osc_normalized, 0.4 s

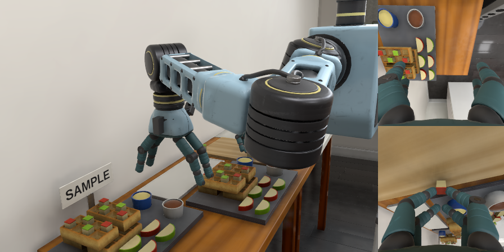R 390 -166 901, 8 37 -93, -98 22 0, 14, tips 19 -15 130, 19 16 130, -19 9 128, -19 -9 129. L 288 383 1050, 0 0 -100, -100 -9 0, 112, tips 19 73 127, 19 -72 127, -19 -72 127, -19 73 128. Base. Camera -127 889 1331, 57 -78 -28, -81 -58 -4

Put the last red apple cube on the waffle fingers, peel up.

[-0.020, 0.426, 0.251, -0.001, 0.000, 0.165, 0.99, 0.000, 0.006, 0.002, 0.000, 0.000, 0.000, 0.000, 0.000, 0.000, 0.000, 0.000, 0.000, 0.000, 0.000, 0.000, 0.000, 0.000, 0.000, -1.00, 0.000, 0.000, 0.000, 0.000, 0.000, 0.000, 0.000, 0.000, 0.000, 0.000, 0.000, 0.000, 0.000, 0.000, 0.000]
